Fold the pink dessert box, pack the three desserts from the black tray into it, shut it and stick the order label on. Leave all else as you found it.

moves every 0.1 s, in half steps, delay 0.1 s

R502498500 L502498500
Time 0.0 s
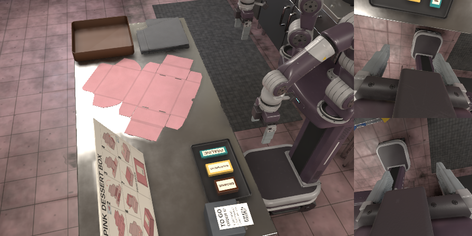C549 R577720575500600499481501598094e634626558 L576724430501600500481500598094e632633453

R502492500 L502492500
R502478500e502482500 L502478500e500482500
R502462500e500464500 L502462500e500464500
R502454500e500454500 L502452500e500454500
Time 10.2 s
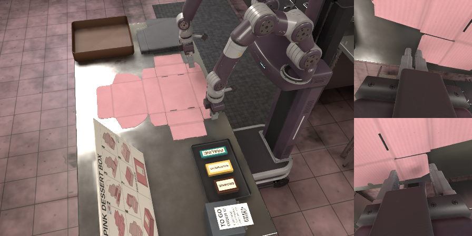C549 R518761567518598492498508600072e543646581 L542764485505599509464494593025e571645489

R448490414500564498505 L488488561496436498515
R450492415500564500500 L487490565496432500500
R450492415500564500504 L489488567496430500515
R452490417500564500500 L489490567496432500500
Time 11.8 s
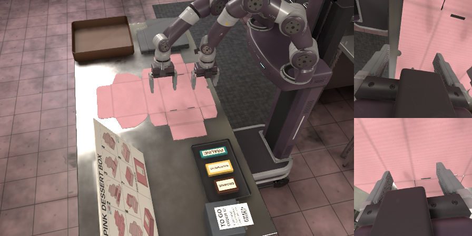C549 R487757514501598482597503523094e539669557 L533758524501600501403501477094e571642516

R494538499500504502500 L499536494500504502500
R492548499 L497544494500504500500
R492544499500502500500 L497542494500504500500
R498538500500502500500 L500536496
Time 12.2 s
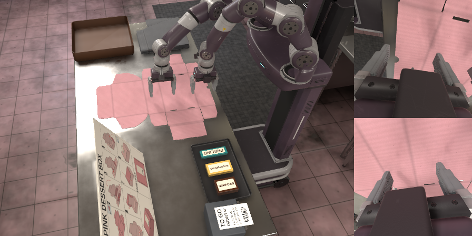C549 R485766514500598483598503521094e538677556 L533767523501600501402501480094e566648516

R502528500 L502526498
R504514500 L502512500
L502504500
hold
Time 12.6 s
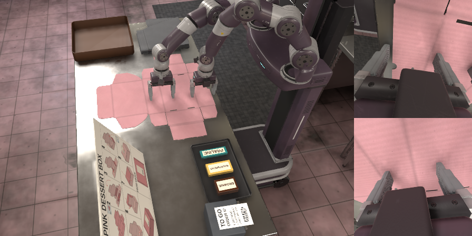C549 R485769514500598482598504520093e537680556 L533770522500600500402500480094e565650516

hold
R502508500 L502500500498500504500
R502512500 L500500500497500510500
L492498499
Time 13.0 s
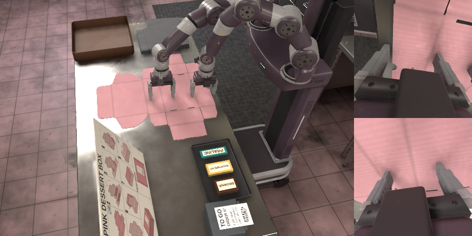C549 R485769514501598483598503520094e537681556 L533770522496600499402496480094e566650517

L484498498
L480500496
L484498496
L484494498
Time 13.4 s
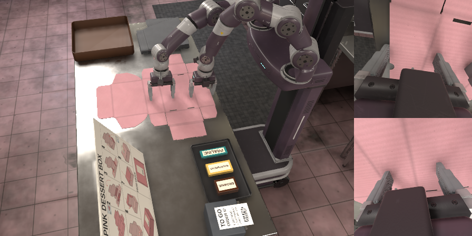C549 R485769514501598483598503520093e537682556 L531770522497600499402497480094e565650516

L488490499
L488482499
L490476499
L488472499
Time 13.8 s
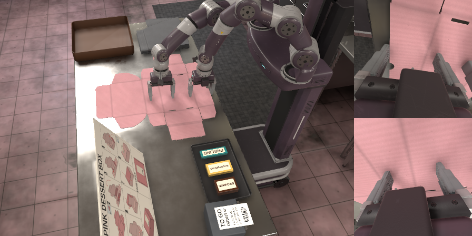C549 R484769514501598483598503520093e537682556 L530768521496600499402496481094e565649516

L486468499
L482464498
L478462500
L476464500
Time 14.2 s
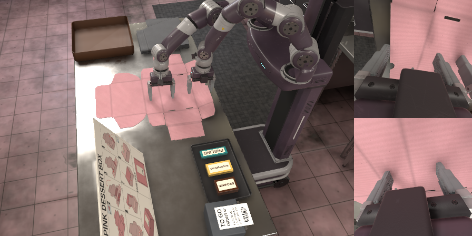C549 R484769513500598483598503520093e537682556 L528763521496600499402496481094e567646515

L480470498502500504470
L508480501502500498500
L542492506503500494460
L571502511501500494464
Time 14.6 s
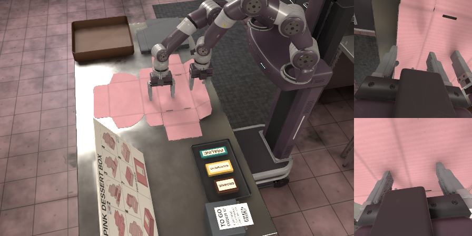C549 R484769514501598483598503520093e537682556 L528758521498600500402498481049e569643514

L583506514500500498473
L585512515
L573522513
L547534509
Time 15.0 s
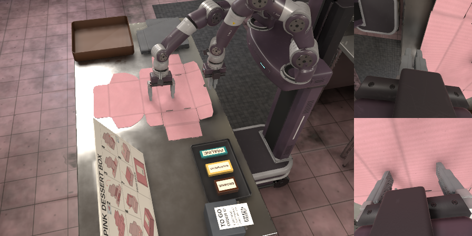C549 R484769514501598483598503520093e537681556 L546761524499600500402499481010e575639517

L524542504
L506538501
L498528500
L498516500
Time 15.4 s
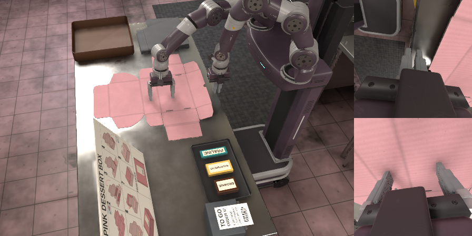C549 R484769514501598483598503520093e537681556 L549769525500600500402500481010e571645519

hold
hold
hold
L473498493
L449498487500502500500
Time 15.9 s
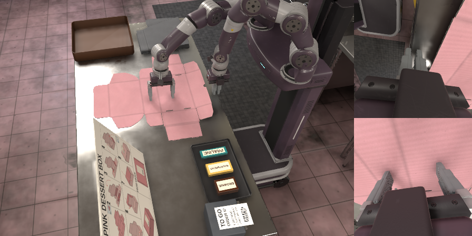C549 R484769514501598483598503520093e537681556 L548770525500600500402500481010e570646519

L459492488
L481480494
L484468498504500502500
L480464498508500503500
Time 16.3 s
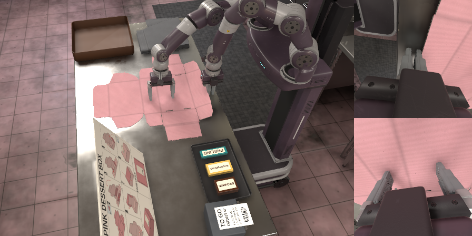C549 R484769514501598483598503520093e537681556 L541768523501600500402501482009e569646517

L472462497510500503500
L468462495512500503500
L462464494512500505500
L459468492510498505520
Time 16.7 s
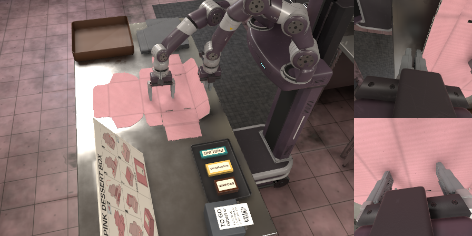C549 R484769513501598482598503520093e537681556 L536760522499600508402501483009e571641512

L461474492508498503500
L464480494506500503540
L470492495502500500528
L476498496500498500536
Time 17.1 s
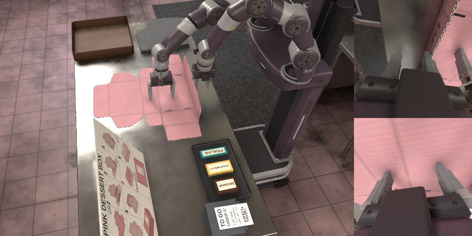C549 R485769513501598483598503520093e537681556 L528755521498599514402501483057e570642509

L484508496500498502500
L484516498500500504508
L482526498
L478534498
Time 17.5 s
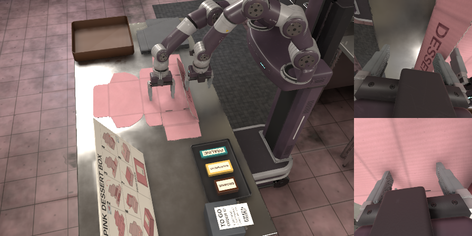C549 R484769513501598483598503520093e537681556 L524758520497599514402500482093e567645509

L482536496
L488536497
L492538499
L494540499
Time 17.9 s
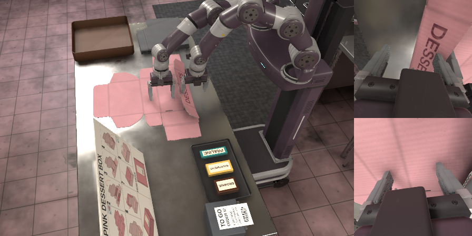C549 R485769513500598482598504520093e537682556 L521762519495599513402498482092e565648509

L498536500
hold
hold
hold
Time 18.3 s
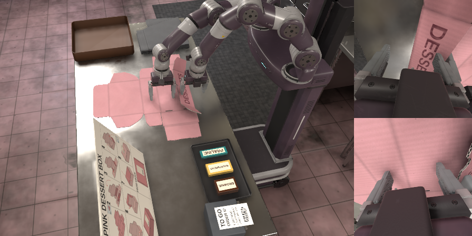C549 R485769514500598482598504520093e537682556 L520764519492599512402495482092e564650509

hold
hold
hold
hold
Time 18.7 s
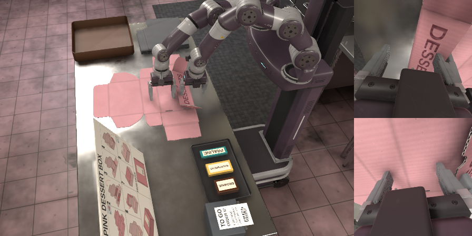C549 R485769514501598483598503520094e537682556 L519765519493599512402495482093e563651509

hold
hold
L508512501
hold
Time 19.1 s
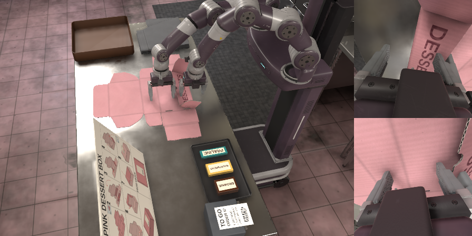C549 R485769514501598483598502520094e537682556 L519766519494599513402496482094e563651509

hold
hold
L520488502
L530466505501500492476
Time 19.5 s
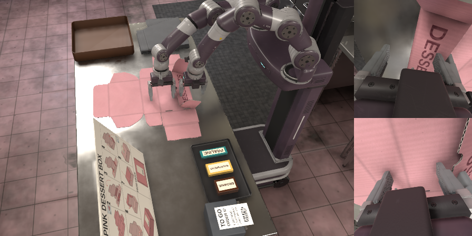C549 R485769514501598483598502520094e537682556 L519766519494599513402497482094e563651509

L538454506
R502506502 L542450504498500496480
R505488515 L549448493494500497500
R509466531 L553446475488498497494
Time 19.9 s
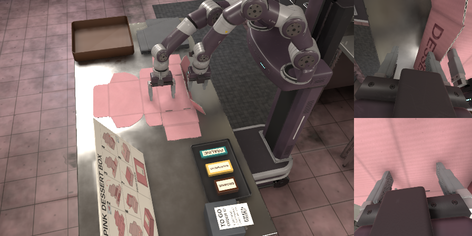C549 R485769514501598483598502520094e537679557 L527756519497599512402499482059e572640509

R513434546 L538454442488486495500
R522416561500502502490 L519466411488472495500
R526420585506508501500 L505484394490458495500
R531438608512512497485 L499500393492450495497
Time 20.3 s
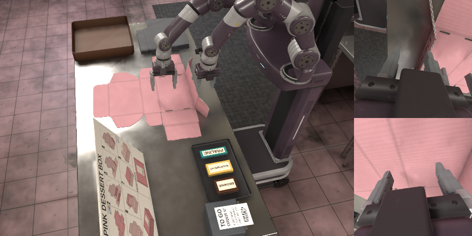C549 R488756525499598482598505519084e541659564 L533747506498600505405500469053e578634502

R534454624519518496500 L495504409492452495500
R539466635521522496489 L497504429492462497500
R551474628519526496500 L500502462494480499500
R567484615515530495495 L503500486
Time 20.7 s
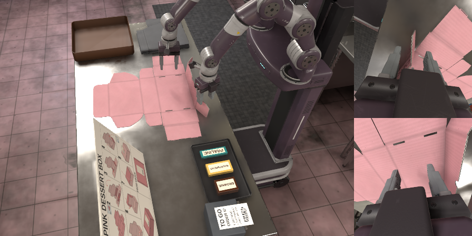C549 R494747550499600494600502505058e547643576 L532748488500600501419501442050e576636496

R581498589510534497500 L504498498498498502500
R590508563506534499497
R580510544502530498500
R563508531502524498500
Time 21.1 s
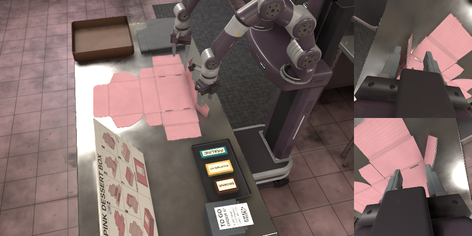C549 R509747567499600499599501484050e553636581 L532748488500600500420500441050e576636496

R536504518502514498500
hold
hold
hold
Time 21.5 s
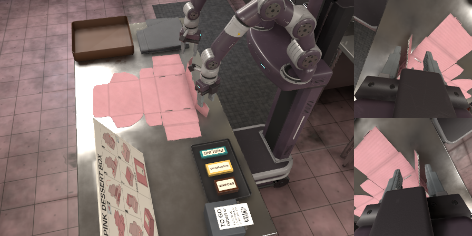C549 R517748571499600500596501473050e556633583 L532748487500600500420500441050e576636496

hold
R514518499500512500493 L507520507500486500493
R522540498500522500486 L513542511500474500486
R518550498500518500500 L509552509500480500500
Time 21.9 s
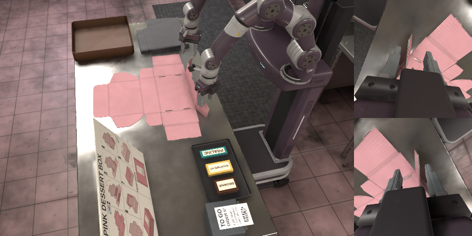C549 R519751571500600500595500468036e555635582 L533751488500600500424500435036e574638496

R508548499500508500464 L504548504500492500464
R502528500 L502528500
R502510500
R506508503498500498500
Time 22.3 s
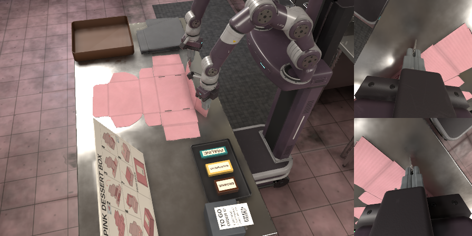C549 R520758571498600501593502462003e552638580 L533758489499600499428499431003e571641496

hold
hold
R502508502498496496500 L504508498504502496500
R491508505499480494500 L495508493504518496500
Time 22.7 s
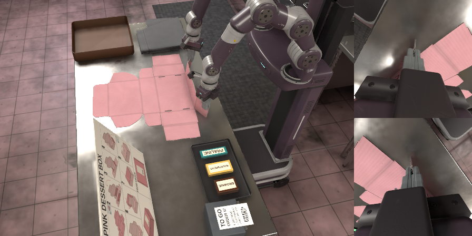C549 R520758571497600501593503462003e552638580 L533758489498600498428498431002e572641496

R479508506499458494500 L485508486504540496500
R467508507497430494500 L474508483502568496500
R460510502496408496500 L467510485502592496500
R456512494498392496500 L465510492502608496500
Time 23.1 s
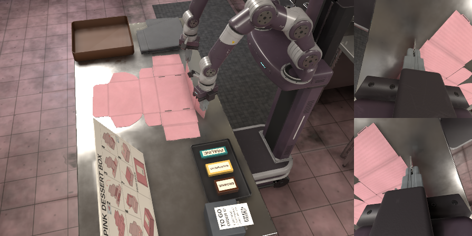C549 R514757571499600501600501500002e549641581 L528757486499600498408498461002e569644494

R459512484498384496500 L464512502502614496500
R468512475498384496500 L465512512502616496500
R473512465500384498500 L468512523502616498500
R478512458500384502500 L471512531500614502500
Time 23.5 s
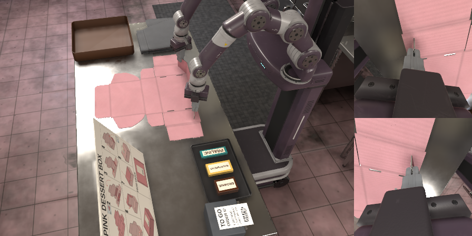C549 R506757568501600500575500566002e546644580 L520757486501600500405501531002e566647494

R485510452500382502500 L474510540500616502500
R499510450500384502500 L485510545500616502500
R509510449500382502500 L493510550500618504500
R521510452498384502500 L507510551500614504500
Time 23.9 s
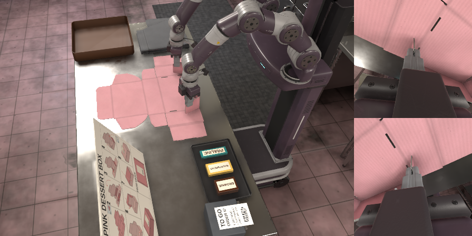C549 R502757558501600500499500600002e545647574 L514758494501600500459500591002e563650499

R533510455500382502500 L519510550500616502500
R542510464500388502500 L528510545500612502500
R545510472500392500500 L536510540500608500500
R546510481502402498500 L541512530498598500500
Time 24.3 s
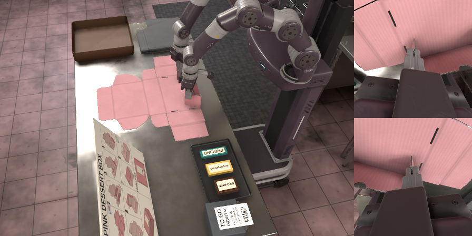C549 R508757547499600499420500560002e549646568 L516757507499600500547500588002e564648506

R543510490502416498500 L540512522498584498500
R536512498504432498500 L537512512498566498500
R532512501504446498500 L534512505496552496500
R520512504504468498500 L524512498496532496500
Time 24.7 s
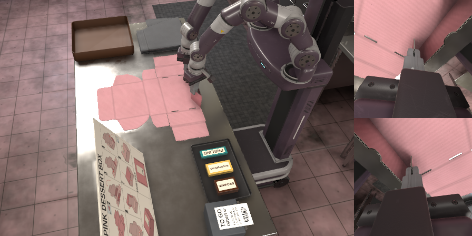C549 R515757545499600498401499513002e552644567 L521757512498600502584501554002e567645508

hold
hold
hold
R510512505504490496500
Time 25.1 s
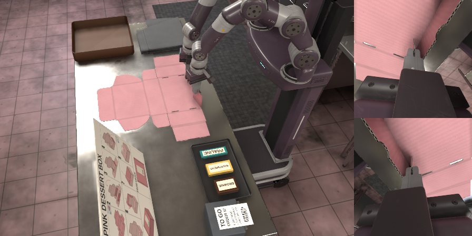C549 R516757544499600498400499503002e553643567 L523757513498600501589501545002e568645509

hold
R510512505
hold
hold
hold
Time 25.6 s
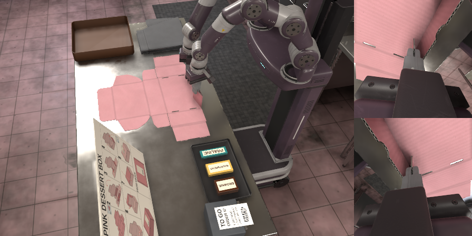C549 R516757544499600498400499503002e553643567 L523757513499600501589501545002e568645509

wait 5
R508512505504496498500 L507512493498504498500
R497512508504516498500 L499512488498482498500
R485512509502542498500 L488512481498456498500
R470512517502572498500 L481512470498428498500
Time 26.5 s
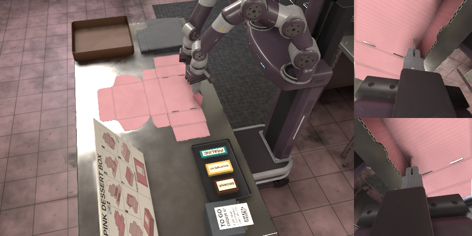C549 R515757544499600499401500512002e552645567 L522757512499600501584500554002e566646508

R463512524502594500500 L478512460498408498500
R464510535502602500500 L483512452500398500500
R470510539500600502500 L487510450498400502500
R478510540500590504500 L497510453498412502500
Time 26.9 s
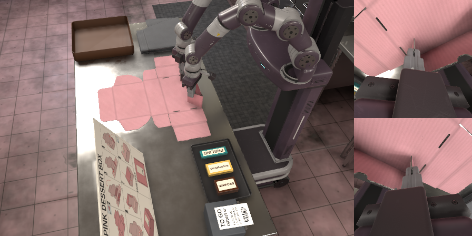C549 R508757548501600500424501565002e548647568 L517758506501600501540499592002e564648505

R486508537502574504522 L502508460498426502522
R493508529502552502500 L505508470498446502500
R494504518500534504500 L502502482498466504500
R499498508500518504500 L503498492500484502500
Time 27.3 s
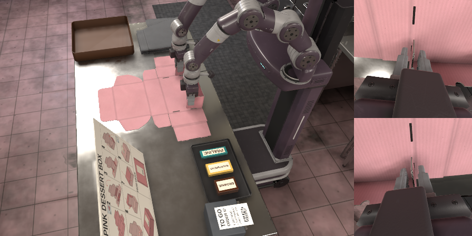C549 R504759555501600500473500596024e546648573 L516759497501600500482500598024e564649500

hold
R502498500500500500500
hold
hold
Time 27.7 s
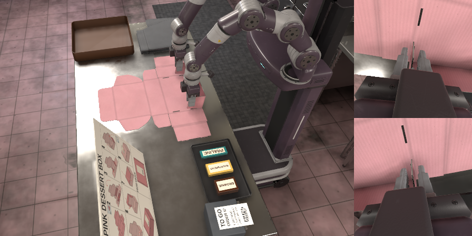C549 R504759555500600500478500598024e546648573 L517759497500600501478500598024e564649500

hold
hold
R504498500
L504500500
hold
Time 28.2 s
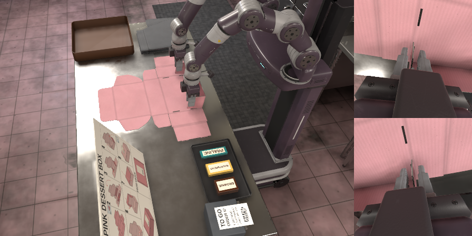C549 R504759555500600500478500598024e546648573 L517759497500600500478500598024e564649500

R502500500
hold
hold
R476498496500500500504 L477498494500500500504
R448496493500500500523 L449496485500500502523
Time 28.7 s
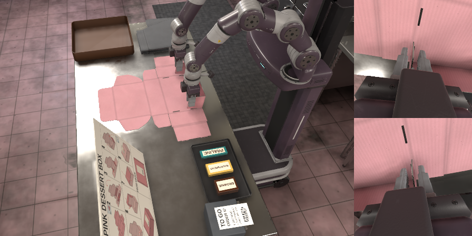C549 R504759555500600500478500598024e545649573 L516759497500600500478500598025e563650500

R422500496498500504500 L426500472502500504500
R407506501495500508528 L413506463501500506528
R405510506491500509500 L414510457503500510500
R410512511489500511519 L422512456505500515519
